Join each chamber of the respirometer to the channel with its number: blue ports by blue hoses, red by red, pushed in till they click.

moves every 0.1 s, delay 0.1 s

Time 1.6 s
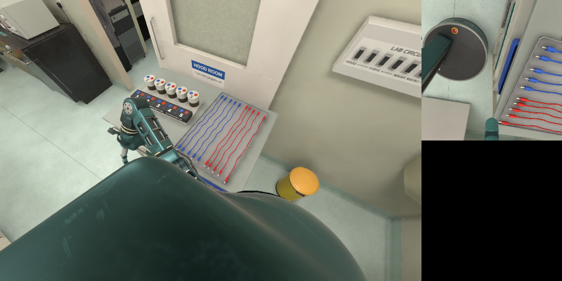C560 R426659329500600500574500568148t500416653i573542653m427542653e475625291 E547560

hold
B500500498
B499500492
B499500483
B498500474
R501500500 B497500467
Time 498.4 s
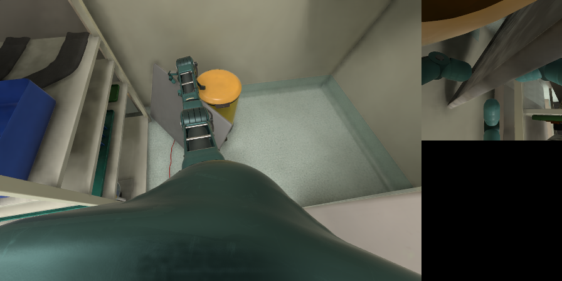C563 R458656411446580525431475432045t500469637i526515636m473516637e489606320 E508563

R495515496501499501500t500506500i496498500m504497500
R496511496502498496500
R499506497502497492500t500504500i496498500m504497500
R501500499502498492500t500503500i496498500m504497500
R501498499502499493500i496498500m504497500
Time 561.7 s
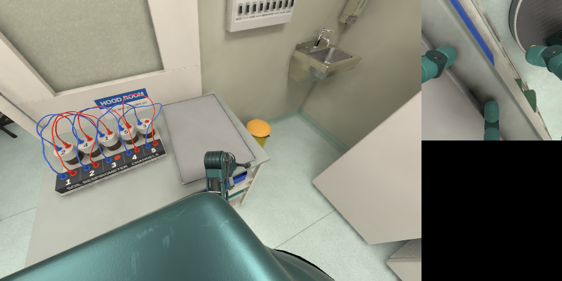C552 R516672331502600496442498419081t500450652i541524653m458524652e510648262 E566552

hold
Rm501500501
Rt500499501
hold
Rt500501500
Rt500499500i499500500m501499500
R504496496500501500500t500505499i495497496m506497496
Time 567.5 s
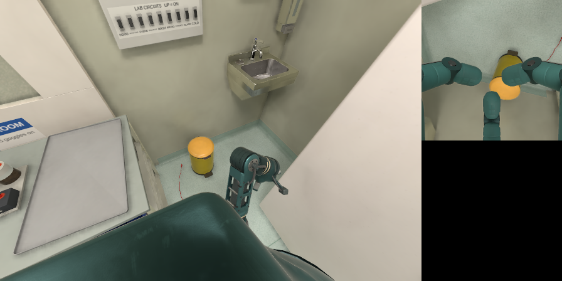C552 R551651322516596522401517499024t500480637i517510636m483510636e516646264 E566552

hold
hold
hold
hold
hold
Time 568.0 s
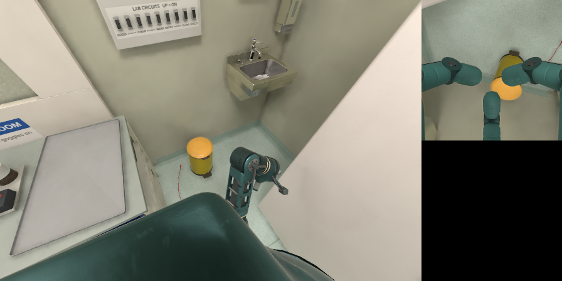C552 R552651323516596522401517499024t500480637i517510636m483510636e517646265 E566552

hold
B508500500
B522500500
B533500501
B532500501
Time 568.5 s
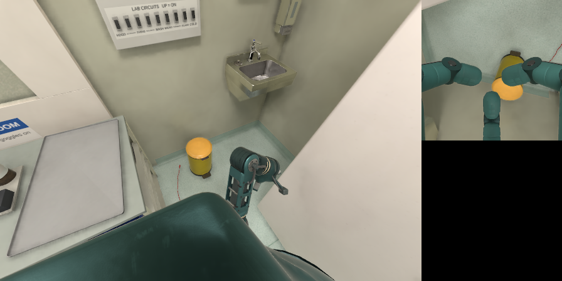C551 R552651323517596522402517499024t500480637i517510636m483510636e519647266 E566552

B521500500
B507500501
B500500505
B500500512
B503500518
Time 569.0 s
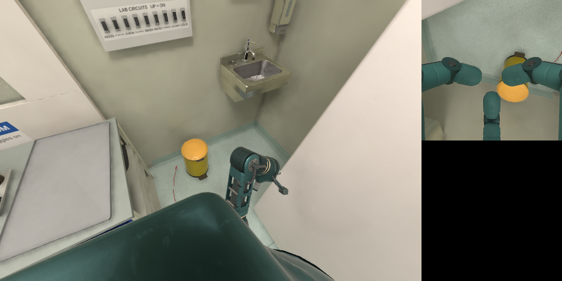C552 R551651322516596522401517499024t500480637i517510636m483510636e517646265 E566552

B505500524
B506500529
B506500535
B507500540
R497499500 B508500546
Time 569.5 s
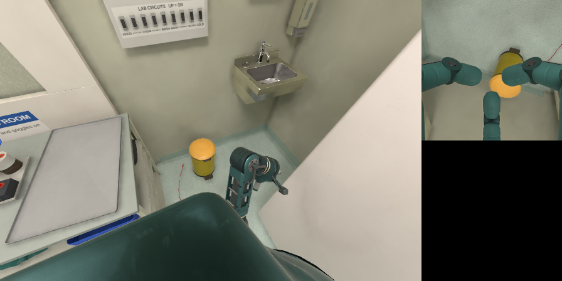C552 R551651322516596522401517499024t500480637i517510636m483510636e516646264 E566552

B510500551
B511501556
B511501560
B511501564
B512501567
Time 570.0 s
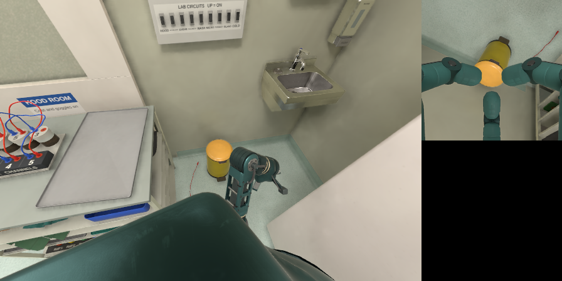C552 R551651323516596522401517499024t500480637i517510636m483510636e516646266 E566552

B513501571
B514501574
B514501576
B515501579
R499500500 B515501582
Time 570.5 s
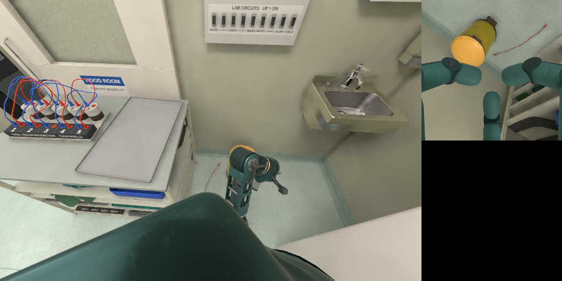C552 R551651323516596522401517499024t500480637i517510636m483510636e516646265 E566552

B515501584
B516501585
B516501585
R500500500 B516501586
B516501586
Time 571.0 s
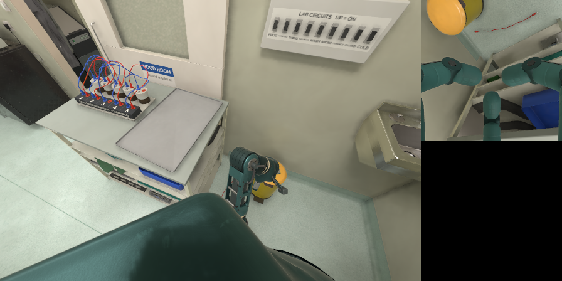C552 R551651323516596522401517499024t500480637i517510636m483510636e516646266 E566552

B516502586
B515502585
B515502583
B515502580
B515502579
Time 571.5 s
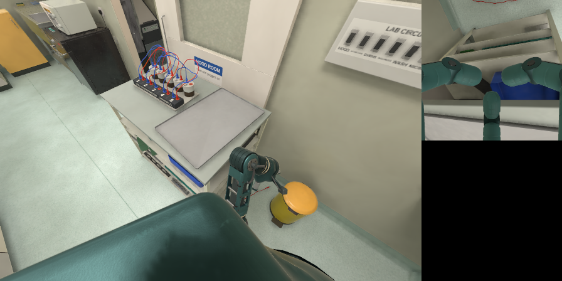C552 R551651323516596522401517499024t500480637i517510636m483510636e517646265 E566552

B514501576
B513501573
B513501571
B513501568
B512501563
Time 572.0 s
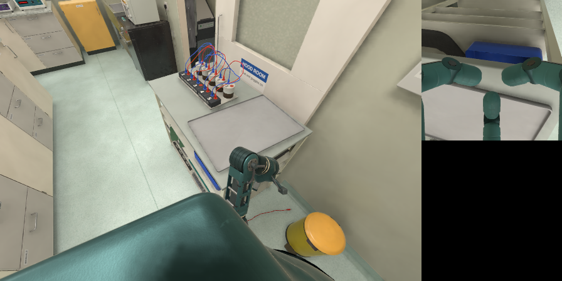C552 R551651323516596522401517499024t500480637i517510636m483510636e517646265 E566552

B510501559
B510501555
B509501550
B508501545
R501500500 B507501540
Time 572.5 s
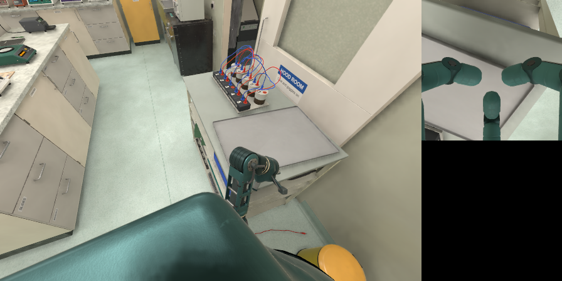C552 R551651323516596522401517499024t500480637i517510636m483510636e516646265 E566552

B506501535
B505501529
B504501523
B503501517
R501500499 B502501512
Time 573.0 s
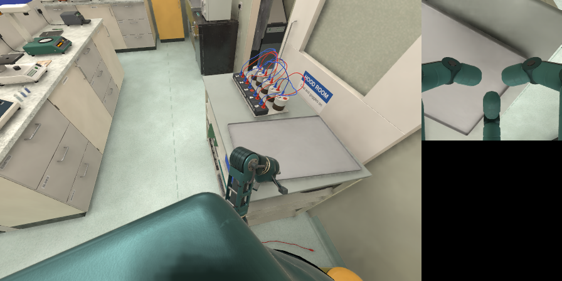C552 R551651323516596522401517499024t500480637i517510636m483510636e517646265 E566552

hold
hold
hold
B500500500 E497501
E480504
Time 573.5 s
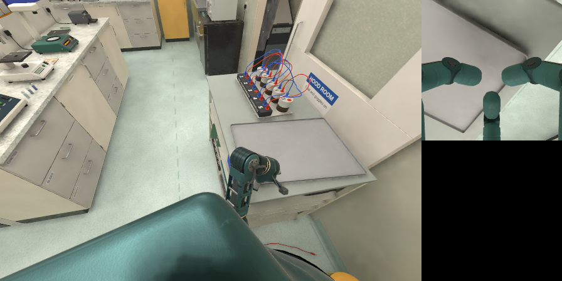C552 R552651322516596522401517499024t500480637i517510636m483510636e517646265 E566552

E452508
E418514
E388519
E366523
E355525
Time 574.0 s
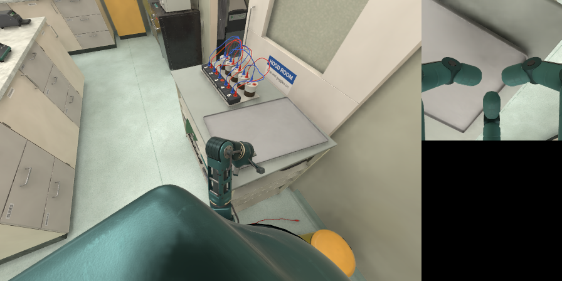C555 R516650336507596526408517464024t500480637i517510636m483510636e504645269 E545555

E356525
E370523
E395518
E429512
hold
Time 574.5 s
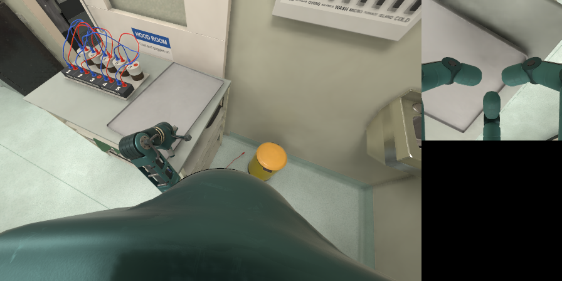C562 R447648323489596525453517413024t500480637i517510636m483510636e480643265 E505562

hold
hold
hold
hold
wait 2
R512500502500502500500
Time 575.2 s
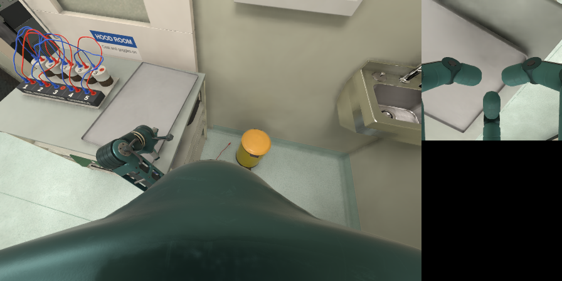C563 R439648318486596524461517409024t500480637i517510636m483510636e477643263 E500563

R525501504499505499500
R537501506498508498500
R546501508498510498500
R550502509499510498500
R551502509499511497500
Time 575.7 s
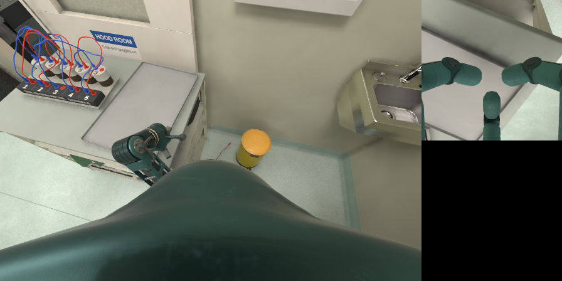C563 R457648321491597523450515415024t500480637i517510636m483510636e485645263 E500563

R551502509498511497500
R550501509498511497500
R550502509497512497500
R551502509496513497500
R550503509496513498500
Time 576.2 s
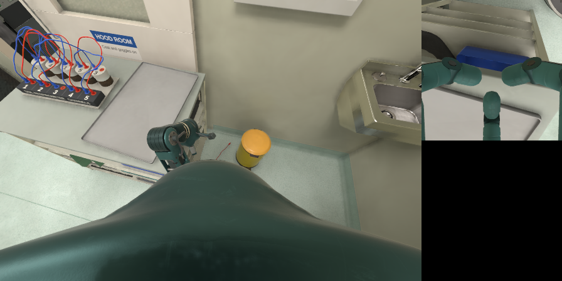C563 R482649326499598520436515425024t500480637i517510636m483510636e491646264 E500563

R549505509495513498500
R542513509493513498500
R533522508491514500500
R519532506489514501500
R508541504488513502500
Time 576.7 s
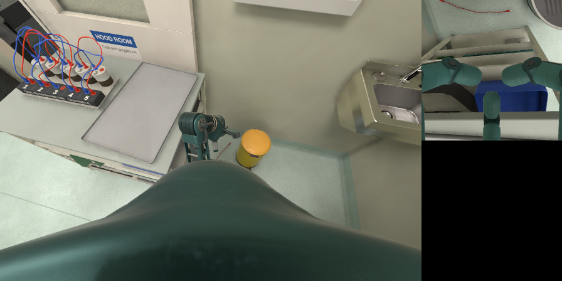C563 R506655330504600507419507442024t500480637i517510636m483510636e497645269 E500563

R502547503488513502500
R500550502489513502500
R498551502489513502500
R498551503489513503500
R499551503489512503500
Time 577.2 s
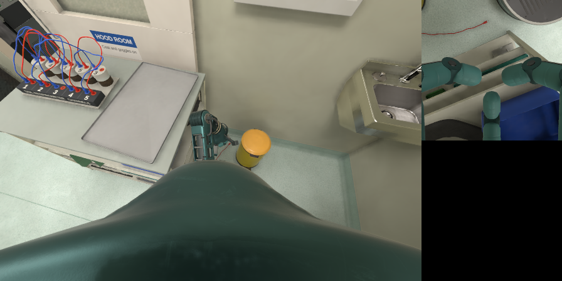C563 R507683331497598482406491466024t500480637i517510636m483510636e498644273 E500563

R499549502490512503500
R499540501492510502500
R500529501495507501500
R500515500498504501500
R500505500
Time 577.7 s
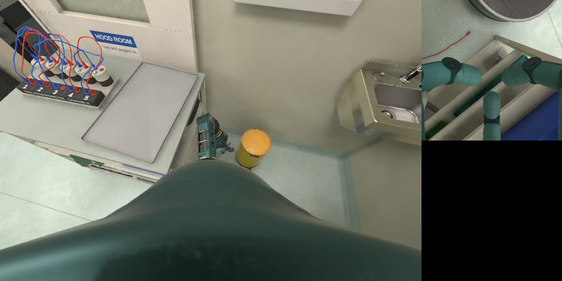C563 R507705331489594468403483485024t500480637i517510636m483510636e499641281 E500563

R500500499500500500500
hold
R500500500
R500502500
R500505500e500505500
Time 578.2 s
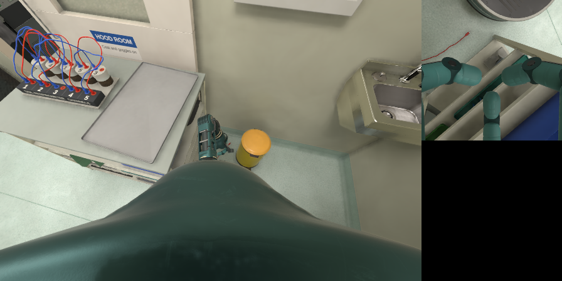C563 R507705331488594468402483486024t500480637i517510636m483510636e499641282 E500563

R500508500e500509500
R500511500e500512500
R500514500e500515500
R500517500e500518500
R500520500e500520500
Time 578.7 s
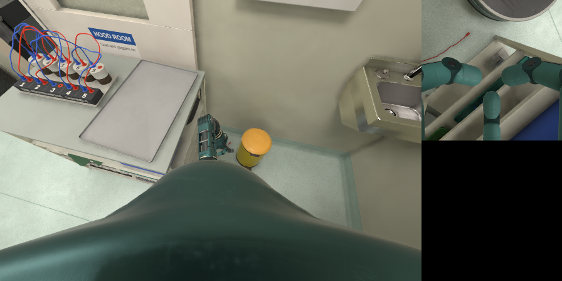C563 R507705331488594468402483486024t500480637i517510636m483510636e499642282 E500563

R500523500e500520500
R500525500e500520501
R500524500e500520501
R500520500e500520500
R500519500e500520500
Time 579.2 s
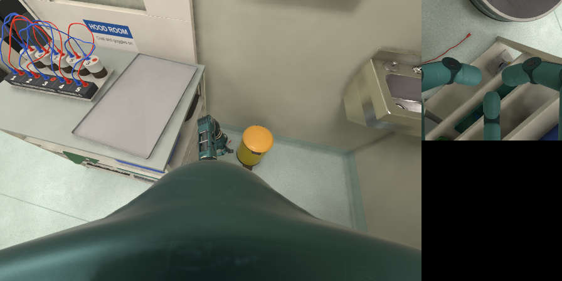C563 R507707331488594468402483486024t500480637i517510636m483510636e499642282 E500563

R500519500e500520500
R500520500e500520500
R500520500e500520500
R500520500e500520500
R500520500e500520500
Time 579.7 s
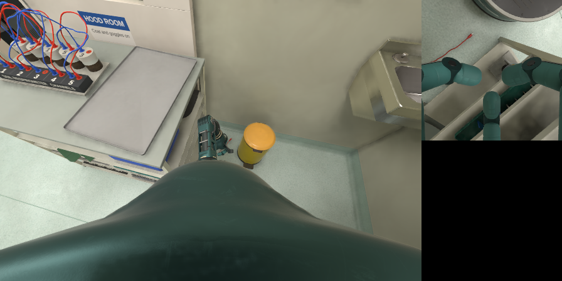C563 R507707331488594468402483486024t500480637i517510636m483510636e499641282 E500563

R500520500e500520500
R500519500e500520500
R500519500e500520500
R500519500e500520500
R500519500e500520500
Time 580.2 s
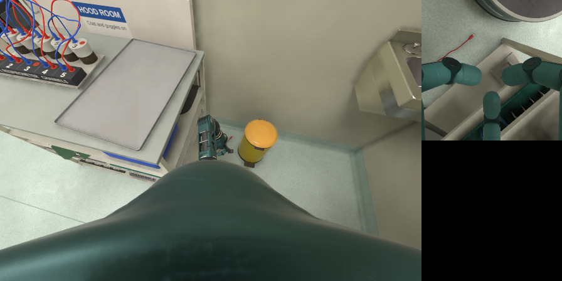C563 R507707331488594468402483486024t500480637i517510636m483510636e499641282 E500563

R500519500e500520500
R500520500e500520500
R500522500e500520500
R500521500e500520500
R500520500e500520500
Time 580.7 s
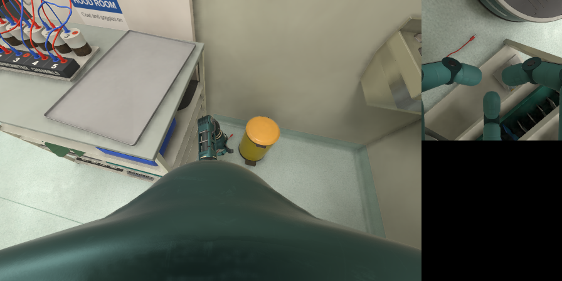C563 R507707331488594468402483486024t500480637i517510636m483510636e499642282 E500563

R500519500e500520500
R500519500e500521500
R500521500e500521500
R500521500e500521500
R500520500e500521500
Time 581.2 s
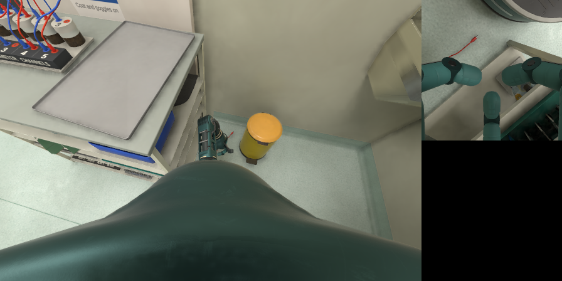C563 R507707331488594468402483486024t500480637i517510636m483510636e499641282 E500563

R500520500e500521500
R500521500e500521500
R500522500e500521500
R500521500e500521500
R500520500e500521500
